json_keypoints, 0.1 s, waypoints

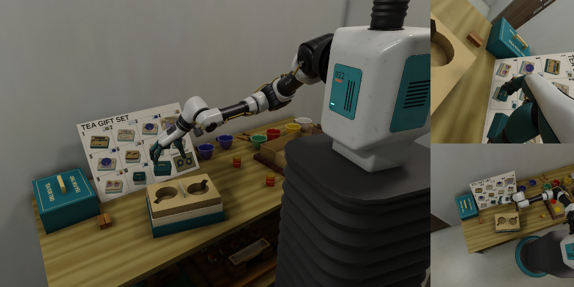R 414 -475 142, 3 -23 -97, 100 0 3, 96, tips 15 -9 124, 23 102 125, 7 102 125, -10 41 66, -21 39 60. Base. Camera 530 523 673, -26 -86 -43, -95 30 -3
{"arm": {"points": [411.1, -448.0, 258.4, 356.3, -475.6, 140.1, 472.2, -475.3, 143.2], "thumb": [14.9, -9.0, 124.0], "index": [23.4, 101.9, 125.4], "middle": [6.8, 102.0, 125.2], "ring": [-9.7, 40.5, 65.9], "little": [-21.1, 38.7, 59.8]}, "base": [0.0, 0.0, 0.000]}

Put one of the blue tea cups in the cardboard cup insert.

{"arm": {"points": [409.7, -447.3, 258.9, 355.8, -475.7, 140.4, 471.7, -474.4, 144.1], "thumb": [15.0, -8.8, 123.9], "index": [23.4, 102.0, 125.4], "middle": [6.7, 102.2, 124.9], "little": [-21.2, 39.1, 59.4]}, "base": [-22.0, 3.5, -0.215]}
